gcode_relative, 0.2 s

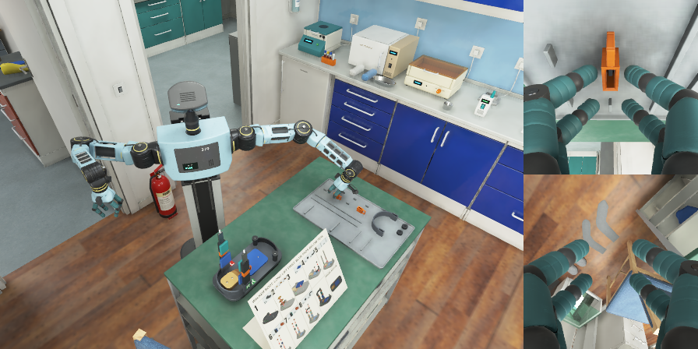R 253 -400 234, 0 0 -100, 26 97 0, 37, tips 19 -27 132, 19 27 131, -19 27 131, -19 -27 131. L 229 666 34, -30 -17 -94, 50 -86 0, 23, tips 19 19 131, 19 -19 131, -19 -19 131, -19 19 131. Base. Camera 1357 -38 1314, -72 20 -67, 27 96 -1

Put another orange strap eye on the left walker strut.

T1 G91 G1 X0.0 Y0.0 Z0.0 A0.0 B0.0 C0.0 S37.2
T2 G91 G1 X0.0 Y0.0 Z0.0 A0.0 B0.0 C0.0 S21.5
T2 M100 (thumb) 0.0 -2.6 0.0
T2 M100 (index) 0.0 2.3 0.2
T2 M100 (middle) 0.0 2.7 0.4
T2 M100 (ring) 0.0 -2.7 0.4
